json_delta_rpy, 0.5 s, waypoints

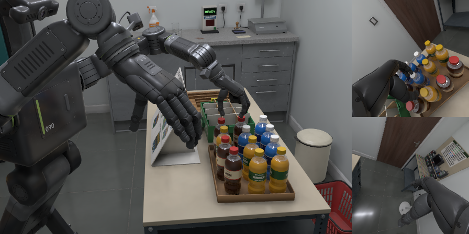R 552 -248 459, 0 0 -100, 100 0 0, 96, tips 15 -12 123, 21 106 124, 4 106 125, -13 107 122, -28 104 102. L 532 345 229, 0 0 -100, -98 -20 0, 49, tips 15 -15 124, 24 -80 126, 6 -79 126, -10 -40 66, -22 -39 59. Base. Camera 782 -719 731, -36 83 -43, 92 38 -4

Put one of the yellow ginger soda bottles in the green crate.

{"right": {"position": {"x": 0.3, "y": -0.3, "z": -0.2}}, "left": {"position": {"x": -15.8, "y": -4.6, "z": -11.8}, "rotation": {"roll": 0.0, "pitch": -0.1, "yaw": 34.0}, "grip": 0.41, "thumb": {"thumb_x": 0.0, "thumb_y": -4.0, "thumb_z": 0.0}, "index": {"index_x": 0.0, "index_y": 5.0, "index_z": 0.0}, "middle": {"middle_x": 0.0, "middle_y": 5.2, "middle_z": 0.0}, "ring": {"ring_x": 0.0, "ring_y": 0.0, "ring_z": -1.0}, "little": {"little_x": 0.2, "little_y": 0.0, "little_z": -0.2}}, "base": {"forward": 0.1, "left": -0.1, "turn_left": 0.0}}
